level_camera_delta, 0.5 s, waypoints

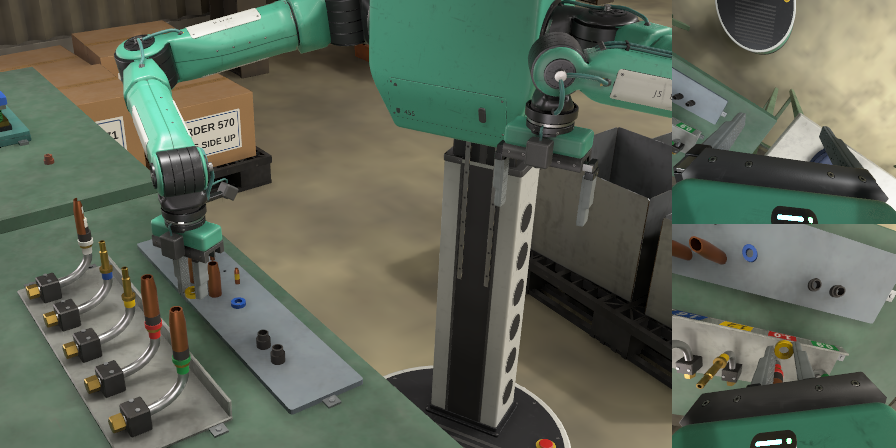R -242 749 1187, 1 100 0, 84 -1 -54, 26. L 287 553 1085, 0 100 0, 85 0 -52, 110. Base. Camera 884, 0 47 88, 100 1 0

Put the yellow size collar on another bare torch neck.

R378468548500512500474 L499500500500500500500 B500500500
